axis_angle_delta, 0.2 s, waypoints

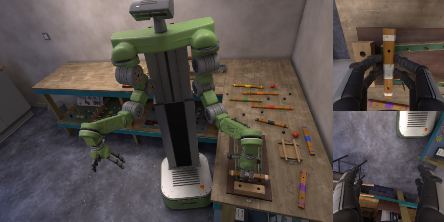R 387 -361 145, 0 0 -100, 0 100 0, 126, tips 18 -74 147, 18 74 147, -18 74 147, -18 -74 147. L 465 313 61, 0 0 -100, -95 31 0, 20, tips 18 18 146, 18 -18 146, -18 -17 146, -18 19 146. Base. Camera 1013 55 955, -78 -8 -62, 2 99 -15

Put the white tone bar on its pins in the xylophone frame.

right position: 0.0 0.0 0.0; rotation: 0.48 -0.88 -0.03 0.1
left position: -0.1 -0.1 -0.1; rotation: -0.07 1.00 -0.02 0.1; gripper: 2.2; thumb: 0.0 0.0 0.0; index: 0.0 -0.2 0.0; middle: 0.0 0.0 0.0; ring: 0.0 0.0 0.0
base: 0.0 0.0 0.0
